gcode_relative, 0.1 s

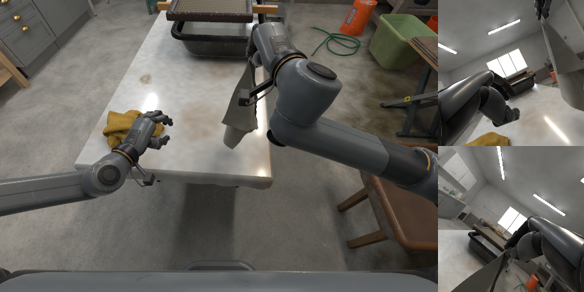R 565 -78 1136, 70 13 -70, 69 12 71, 0, tips 14 41 124, 24 51 125, 6 50 125, -13 48 121. L 504 159 929, 60 -35 -72, -74 10 -66, 28, tips 18 -27 122, 26 -70 124, 6 -72 124, -15 -74 121. Base. Head 0 55. Camera 122 0 1395, 57 0 -82, 0 -100 0

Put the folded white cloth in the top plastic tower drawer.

T1 G91 G1 X0.0 Y0.0 Z0.0 A0.0 B0.0 C0.0 S0.5
T2 G91 G1 X2.5 Y-5.5 Z3.4 A-0.4 B2.9 C0.2 S38.0
